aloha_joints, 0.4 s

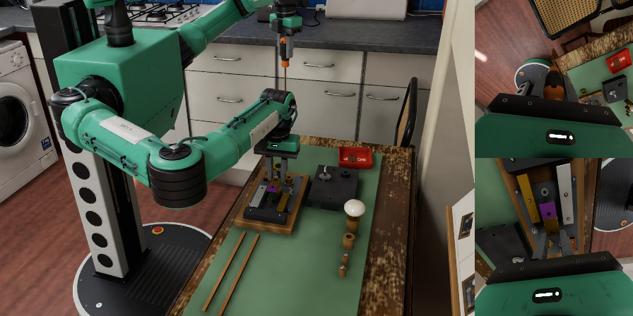R joints 90 29 -91 109 90 -89 -12, 515 -64 826, 0 1 -100, -100 -3 0, 24. L joints 129 73 -101 121 113 -106 104, 422 367 1022, 1 -1 -100, 81 -59 1, 31. Torso joints 479. Base. Camera 786 -1012 1469, -32 80 -51, 94 35 -5
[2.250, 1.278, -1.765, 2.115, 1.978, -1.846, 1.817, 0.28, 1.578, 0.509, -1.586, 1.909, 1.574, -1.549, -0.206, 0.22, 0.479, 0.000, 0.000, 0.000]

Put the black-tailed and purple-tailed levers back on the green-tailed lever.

[2.250, 1.277, -1.765, 2.115, 1.978, -1.847, 1.817, 0.00, 1.567, 0.506, -1.597, 1.909, 1.552, -1.542, -0.203, 0.00, 0.479, 0.000, 0.000, 0.000]
